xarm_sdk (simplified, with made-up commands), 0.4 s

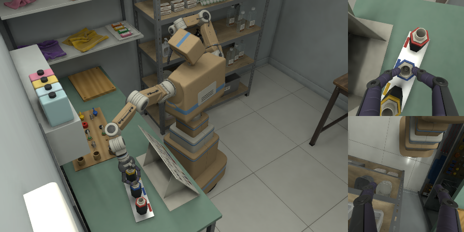R 314 -146 238, 0 0 -100, 0 100 0, 126, tips 0 -74 146, 0 74 147. L -222 743 127, -41 1 -91, 2 100 0, 23, tips 0 20 146, 0 -19 147. Base. Camera -976 1237 1400, 50 -53 -68, -73 -68 -1
right.set_servo_cartesian([314.1, -145.6, 237.9, -179.9, -0.1, 180.0])
right.set_gripper_position(850)
right.move_thumb(0.0, -74.4, 146.1)
right.move_index(0.0, 73.7, 146.7)
left.set_servo_cartesian([-222.1, 742.6, 127.0, 179.9, -24.0, 179.0])
left.set_gripper_position(155)
left.move_thumb(0.0, 20.3, 146.3)
left.move_index(0.0, -19.4, 146.5)
base.move(0.0, 0.0, 0.0)

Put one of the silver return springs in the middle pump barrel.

right.set_servo_cartesian([314.0, -145.4, 238.1, -179.9, -0.2, 180.0])
right.move_index(0.0, 73.6, 146.8)
left.set_servo_cartesian([-219.4, 742.6, 138.5, 180.0, -24.1, 178.5])
left.set_gripper_position(157)
left.move_thumb(0.0, 20.8, 146.3)
left.move_index(0.0, -19.5, 146.4)
base.move(0.1, 0.0, 0.0)
